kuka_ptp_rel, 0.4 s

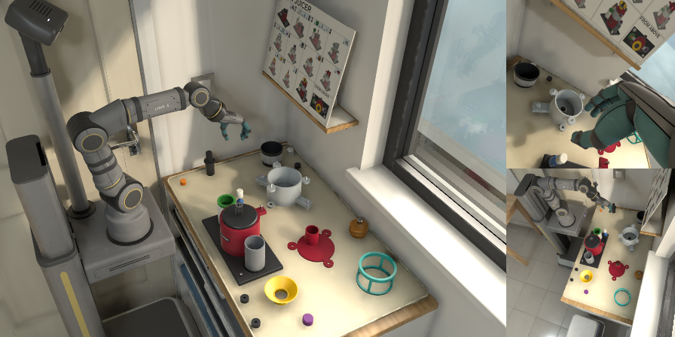R joints -24 -22 -21 113 -16 50 26, 430 -12 299, 6 12 -99, 96 -27 2, 35, tips 13 15 105, 17 63 105, 3 63 105. Torso joints 494. Base. Camera -82 -1178 1177, 35 70 -62, 90 -45 0

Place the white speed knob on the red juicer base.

PTP_REL {A1 -0.38, A2 12.55, A3 4.32, A4 -3.05, A5 -0.04, A6 -8.04, A7 12.04}
GRIP(35.9)
